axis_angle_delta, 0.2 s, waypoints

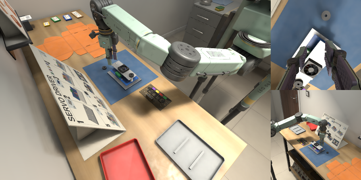R 627 -429 109, -1 1 -100, -77 -64 0, 36. Base. Camera 870 101 564, -38 -50 -78, -80 60 1

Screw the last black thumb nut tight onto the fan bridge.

position: 1.5 -4.8 -0.6; rotation: -0.02 -0.03 1.00 16.0
